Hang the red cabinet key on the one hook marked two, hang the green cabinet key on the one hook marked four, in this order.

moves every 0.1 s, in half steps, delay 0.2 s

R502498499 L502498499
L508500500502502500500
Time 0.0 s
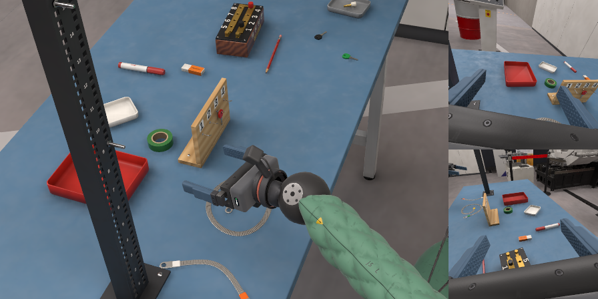C544 R494725673442524422419482555110e635776721 L476730479422520559561505579110e598729348

R502496500 L518504502506506500500
L535510507513514499500
L554518514518522500488
L557520518518522500500
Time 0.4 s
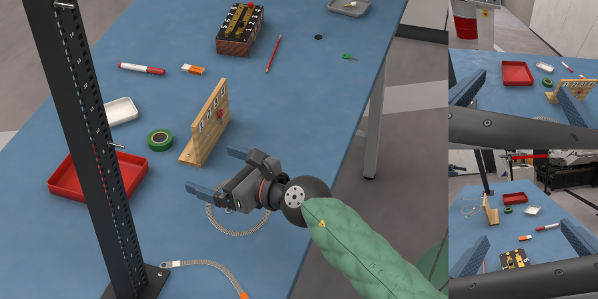C544 R494725673442524422419482555110e635776721 L480731479425517564565501576110e602726347

L546516522513518499500
L533512525509514498500
L529510526509512498500
L531510524511512499500
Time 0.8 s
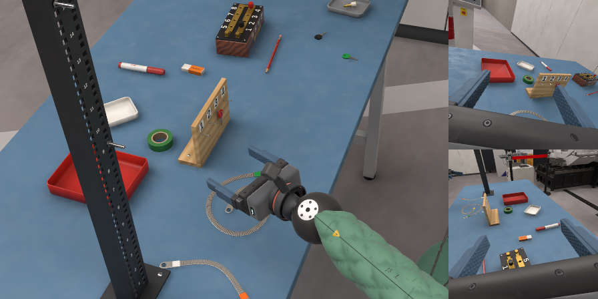C544 R494725674442524422419482555110e635776721 L489735484435510575575493566098e606723346

L531508532511512499482
L525508564511514497500
L518510595514516495465
L511516614510514494500
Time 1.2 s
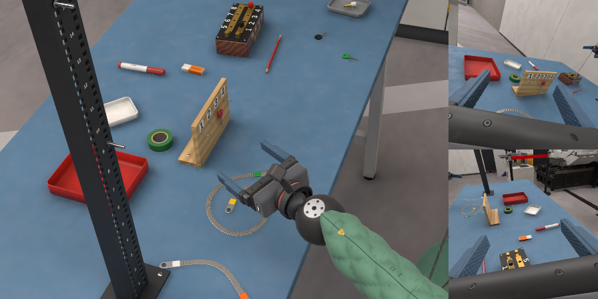C544 R494725673442524422419482555110e635776721 L494736492441506581580488559086e602728347

L505516613504506493481
L508518609498498493500
L511526606494492492487e384574568
L507532603488484491500
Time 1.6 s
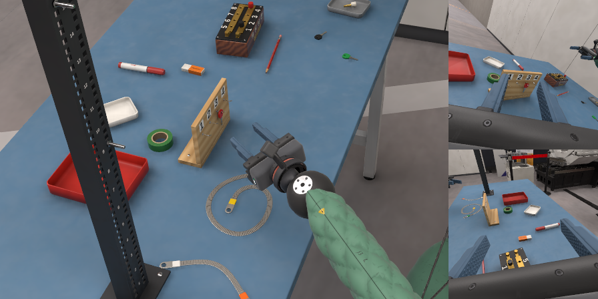C544 R494725673442524422419482555110e634776721 L495740516446506584582482554045e579742356

L505538596484478490500
L505538586480474491500
L503540577478470490500
L501538562478468490500
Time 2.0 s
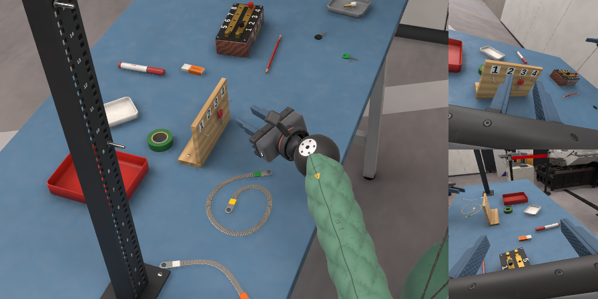C544 R494725674442524422419482555110e635776721 L495749537435519574572483567032e554757374

L499538555478468490500
L493536544477468492500
L489536536477468492500
R503496497 L484536531479470493500
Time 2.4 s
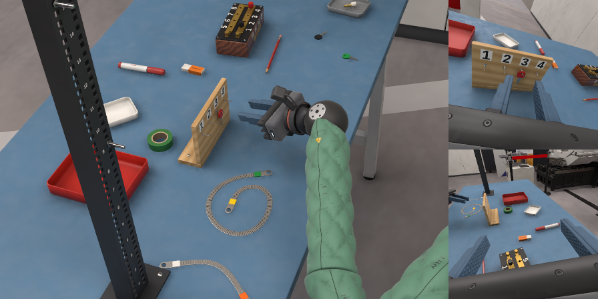C544 R494725674442524422419482555110e635775721 L495757549423534554554491584032e534765397

L479536528483474494500
L476528521490484498500
L478520515
L486510507
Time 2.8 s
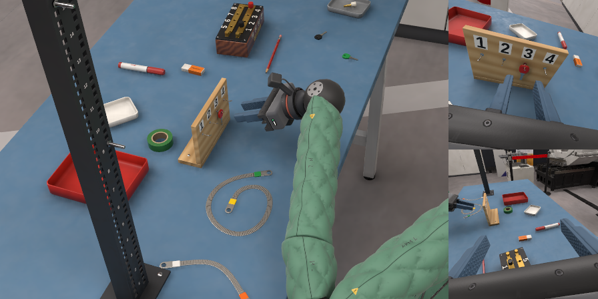C544 R494725674442524422419482555110e635775721 L490765556416542535539500592032e524769414

hold
hold
hold
hold
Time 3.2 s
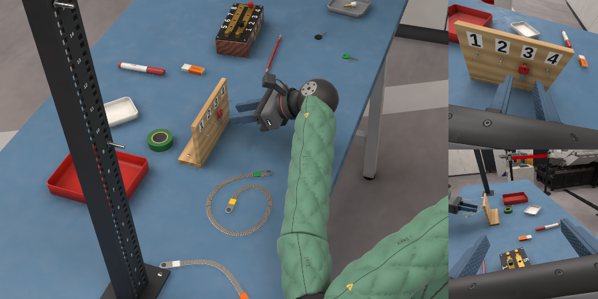C544 R494725674442524422419482555110e635775721 L488766557416542535538500592032e523769416

hold
L501494494
hold
hold
hold
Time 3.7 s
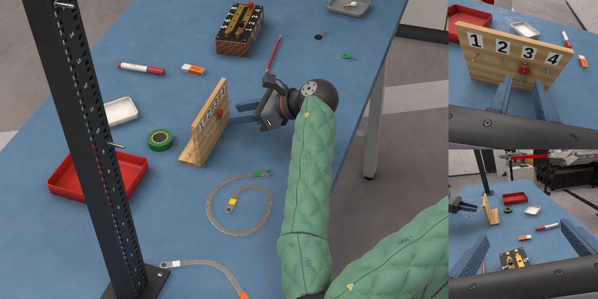C544 R494725674442524422419482555110e635775721 L488766556416542535538500592032e523769415

L491502504
L479508509500500500497
L470510511
L470510511
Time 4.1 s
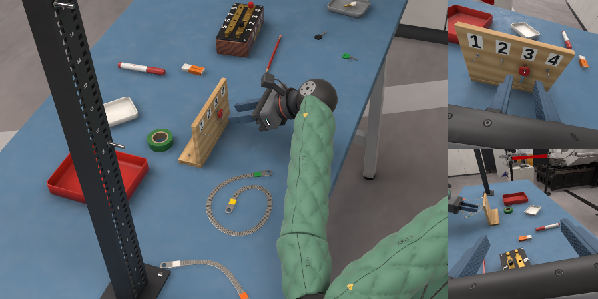C544 R494725674442524422419482555110e635775721 L486767558416542534538500592029e523770416

L475506508
L484504506
L491500502
hold
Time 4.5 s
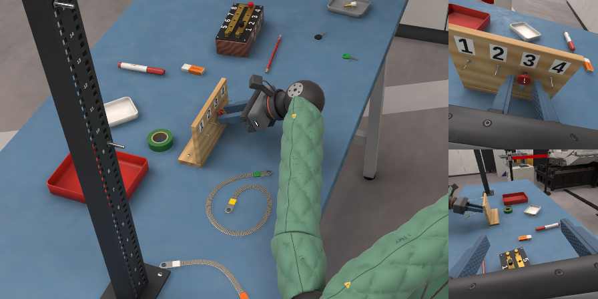C544 R494725674442524422419482555110e635775721 L480769560416542534538500592029e522770418

hold
L502498499500500500483
hold
hold
hold
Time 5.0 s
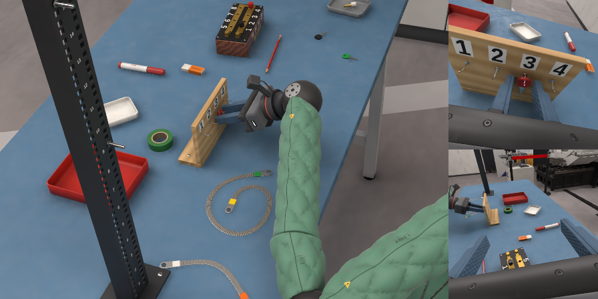C544 R494725674442524422419482555110e635775721 L480769560416542534538500592025e522770418

hold
hold
L502496499499500496490
L503496497496500491500
L505496495492500482500
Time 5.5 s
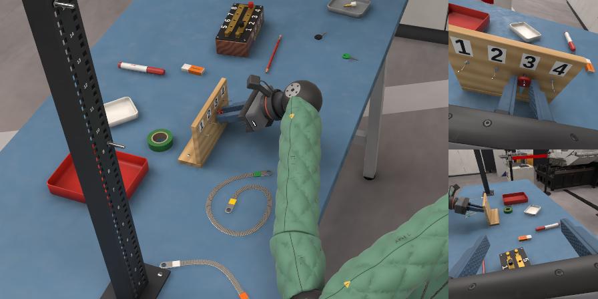C544 R494725674442524422419482555110e635775721 L480769560417544534538500592019e522770418

L508494494490500475500
L512494495488500472500
L512494495490500475500
L510494494492500482500
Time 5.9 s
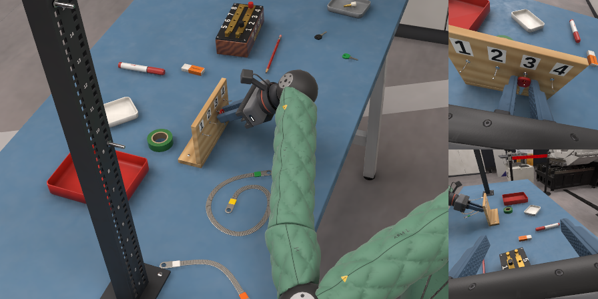C544 R494725674442524422419482555110e635775721 L482769559426560530538500592019e520765420

L510494494495500486500
L510492494496500491500
L510492494
L512494495
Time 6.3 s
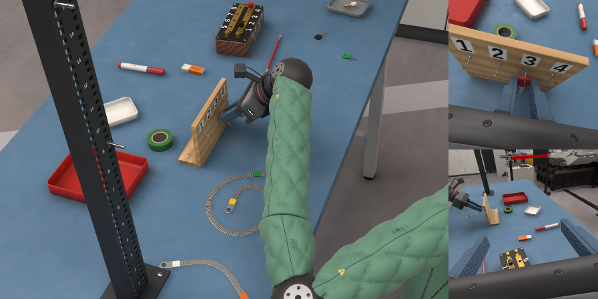C544 R494725674442524422419482555110e635775721 L483768558432568528538500592019e518763421

L512494493
L514492485
L513490474
L504492460
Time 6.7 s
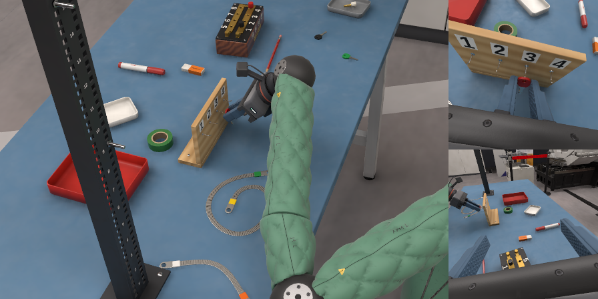C544 R494725674442524422419482555110e635775721 L485767557432568528538500592019e518762420

L489494452
L479498462
L475502477
L484502490
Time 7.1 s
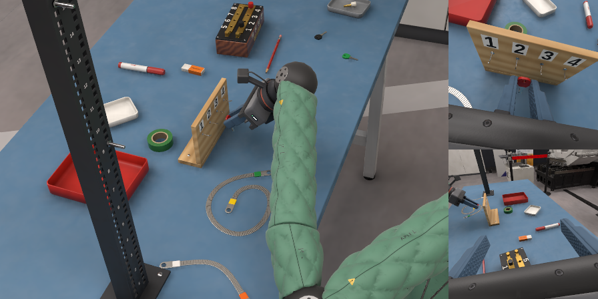C544 R494725674442524422419482555110e635775721 L484766549432568528538500592019e522761412

L495500495
hold
hold
hold
L498498500
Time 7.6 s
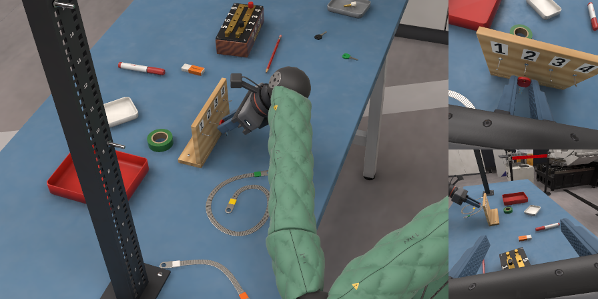C544 R494725674442524422419482555110e635775721 L482767548432568528538500592019e523761411

L493500502500500498500
L491502502
L491502502
L491502502501500502500
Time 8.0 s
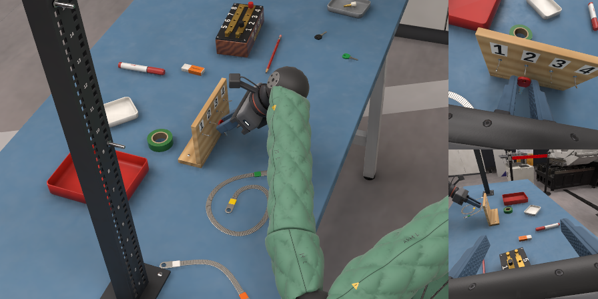C544 R494725674442524422419482555110e635775721 L480768549433568528538500592019e523761411

L493500502503500505500
L493500502504500509500
L494500500505500512500
L494500500505500514500
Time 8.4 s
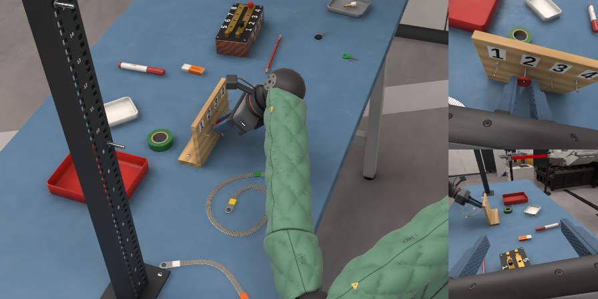C544 R494725674442524422419482555110e635775721 L478768549430566529538500592019e523762411

L494500500505500512500
L496500501504500507500
L500498500
L502496499500500502500
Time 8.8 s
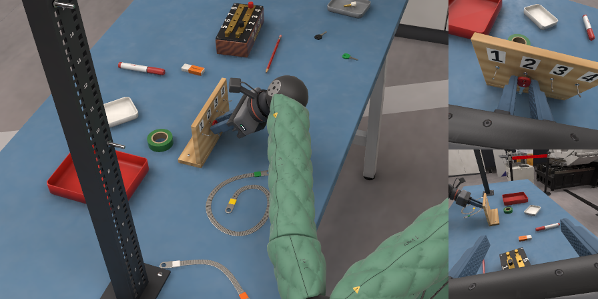C544 R494725674442524422419482555110e635775721 L477769550426559531538499592019e524764410

hold
L500498498500500500513
L500498498
hold
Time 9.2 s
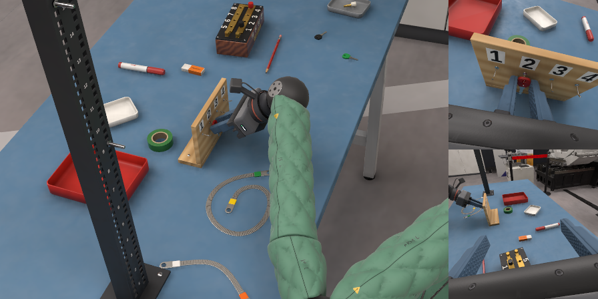C544 R494725674442524422419482555110e635775721 L477769550425559531538500592019e524764410

hold
hold
hold
L514488493
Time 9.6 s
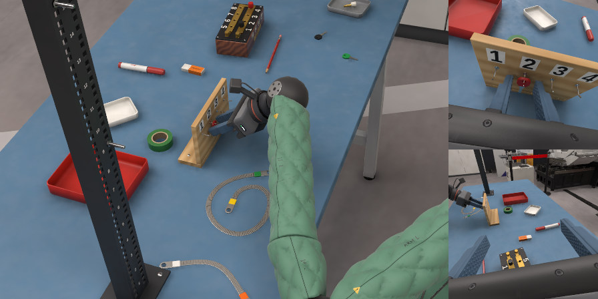C544 R494725674442524422419482555110e635775721 L477769550425559531538500592032e524764410

L529476491500502500500
L550454496499506496500
L565438504500512492503
L569430519498520485500
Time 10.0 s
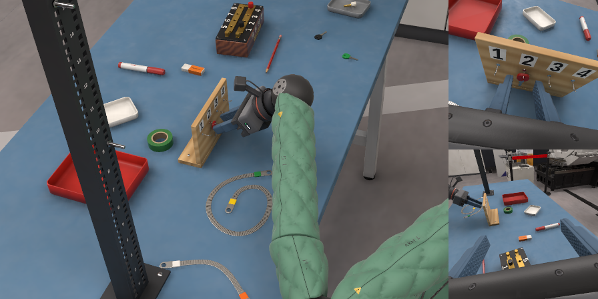C544 R494725674442524422419482555110e635775721 L482764549427560532540500592032e524762410

L570432534495526478500
L571432553494528476500
L571440563492528475504
L572452574489528477500
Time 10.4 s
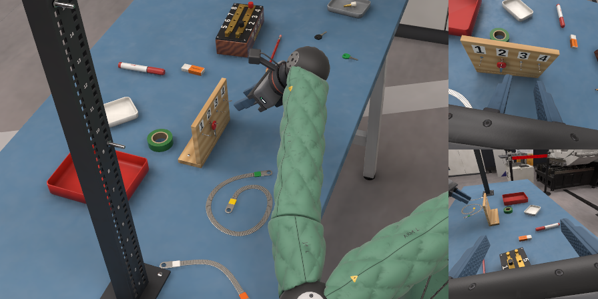C544 R494725674442524422419482555110e635775721 L499749558444571542556495583039e519753415

L575464580487526476500
L576480583487522478500
L576496583486518480503
L579512581484516480500
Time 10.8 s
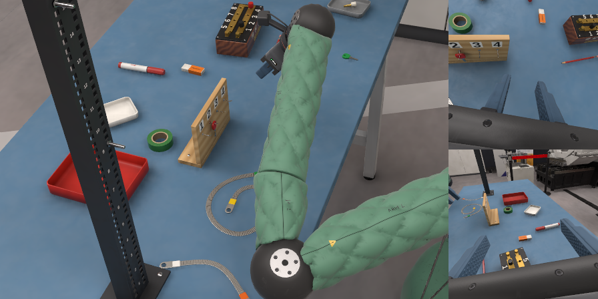C544 R494725674442524422419482555110e635775721 L512743573461581544567493574039e509745435

L577522579482514481500
L576530577482512481500
L572536574480508483500
L572540574480506483500e493516626
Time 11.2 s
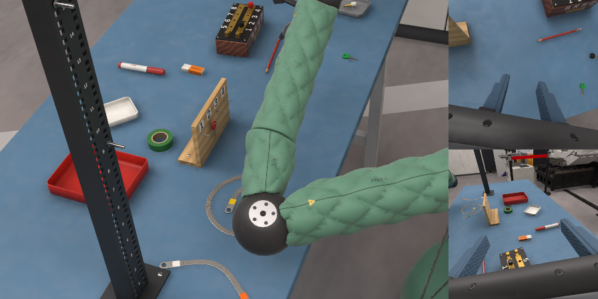C544 R494725674442524422419482555110e635775721 L527748590478591536574491567042e503743459

L571540571480504483500e498490617
L570544573478500482500e499466611
L568542573477496484500e504474614
L567544572475494484500e510476616
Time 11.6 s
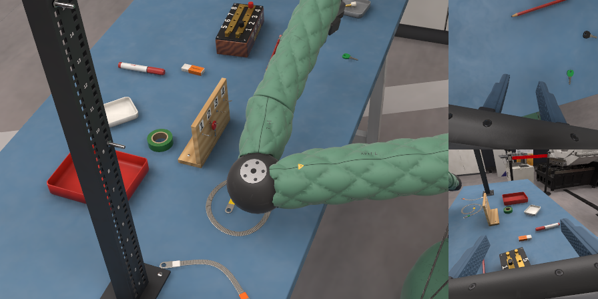C544 R494725674442524422419482555110e635775721 L542757606491597521574493567042e502739484

L563544571476492482500e514468609
L560548573476488482500e521490613
L557554570476486482500e528524612
L549560562477486484500
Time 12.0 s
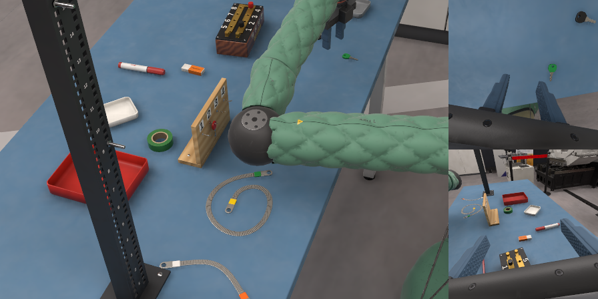C544 R494725674442524422419482555110e635775721 L557769624504600500568497573042e504734508

L541568551481486485500
L523558531490490491500
L512542511
L504520501
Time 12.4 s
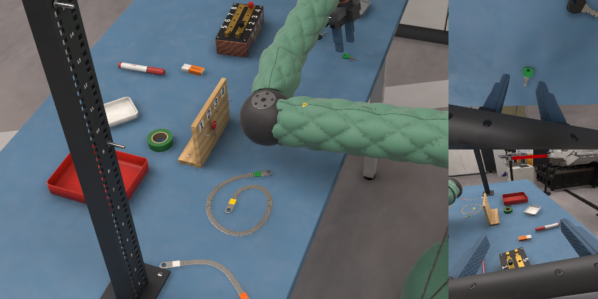C544 R494725674442524422419482555110e634775721 L563781634514598489562500579042e509742523

hold
hold
L500496498500500500500
L500498498500500500490
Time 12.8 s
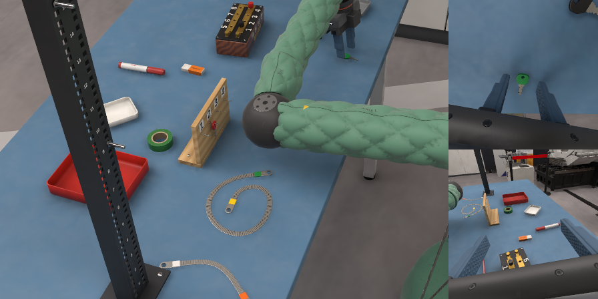C544 R494725674442524422419482555110e635775721 L564784634514599490562500579042e510744524

L503500497500498500500
L503504495500496500500
L504506493500494500500
L503508495500494500496
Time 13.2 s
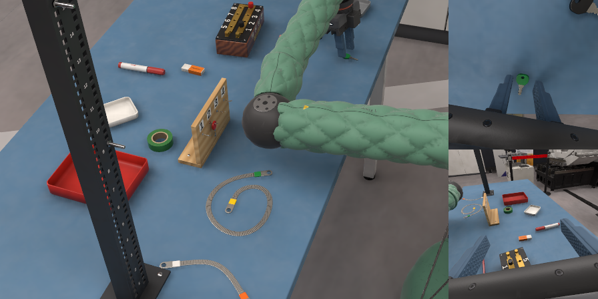C544 R494725674442524422419482555110e634775721 L564785634514598489560500580032e510744523

L503508497
L503510497
L503510497
L502508499
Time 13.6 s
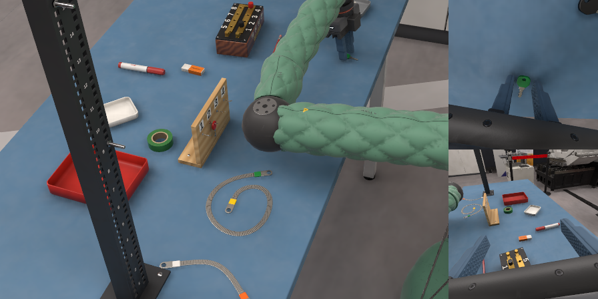C544 R494725674442524422419482555110e634775721 L564787633514598490558500581028e510746523

L500498498
hold
hold
hold
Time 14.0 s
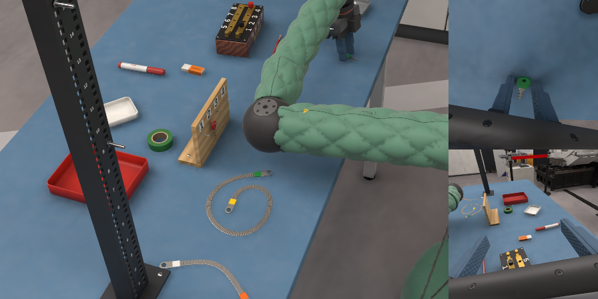C544 R494725674442524422419482555110e634776721 L564788633514598490559500581028e510746523

hold
hold
L502498499500500500484
hold
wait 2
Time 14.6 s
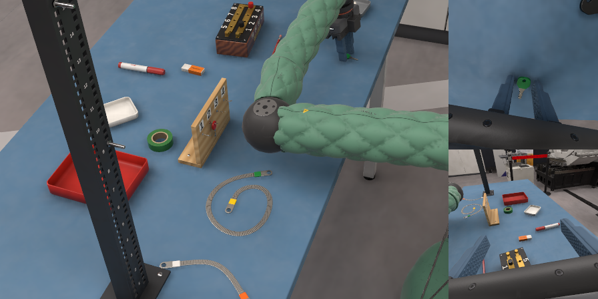C544 R494725674442524422419482555110e634775721 L564788633514598490559500581020e510746523

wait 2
L501482494500500500490
L496464491501500502500
L483442475505498505500
L469432459508498510500
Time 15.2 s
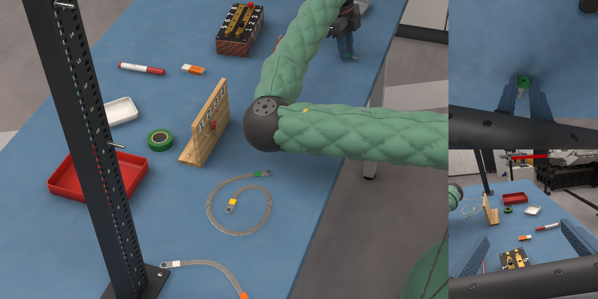C544 R494725674442524422419482555110e634775721 L563783632513599490558500581019e509744522

L452436443514496520500
L444446435518494527500
L439456431519492530500
L437462431521494530500
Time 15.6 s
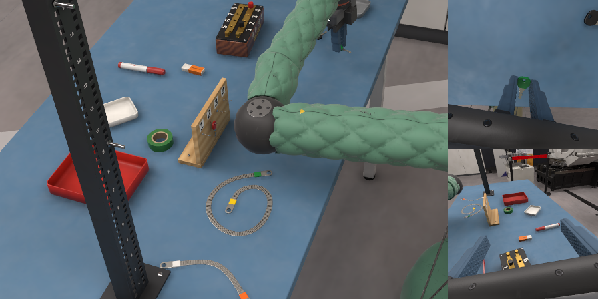C544 R494725674442524422419482555110e634775721 L553771620498600501555500583019e505735508

L438466427521494532500
L440470425519492532500
L441474423519492532500
L439476423518494533500
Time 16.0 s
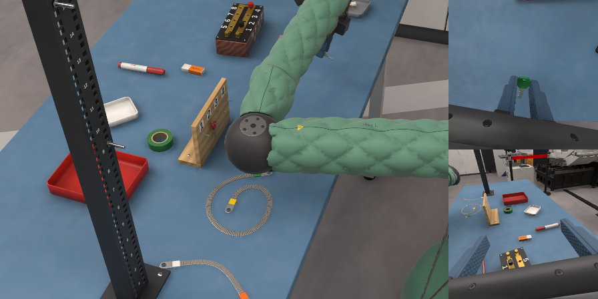C544 R494725674442524422419482555110e635776721 L540765605475596515551499586019e501728487

L437480422517494533500
L435482422517492533500
L435484422517492533500
L433486423518492533500
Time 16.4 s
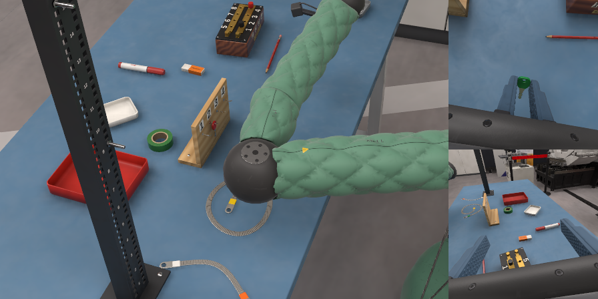C544 R494725674442524422419482555110e635776721 L528762591455586524547500588019e502725464

L430490427518494533500
L425496428516494535500
L421502435516492535500
L417508442516492535500
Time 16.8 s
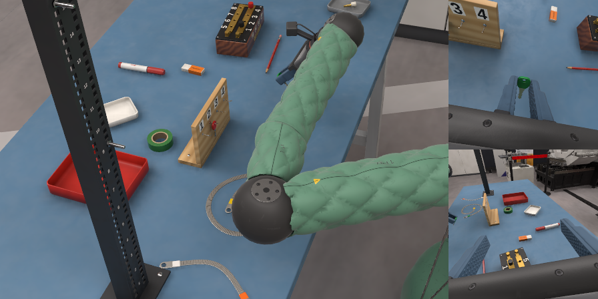C544 R494725674442524422419482555110e635776721 L513760576435569531543500590019e506726441

L416518458515494532500
L416524473512494528500
L438522491506496516500
L458520502e501518496
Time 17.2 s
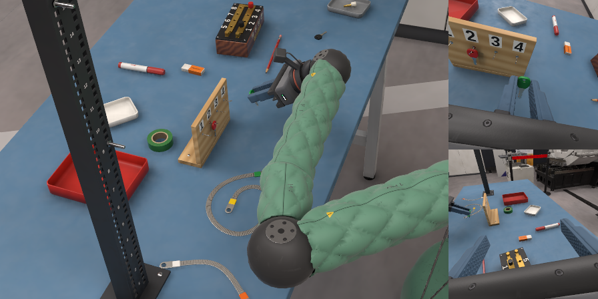C544 R494725674442524422419482555110e635776721 L495764567420550534539500592019e511733426

L483508504501500502500e499504506
hold
L502496499
hold
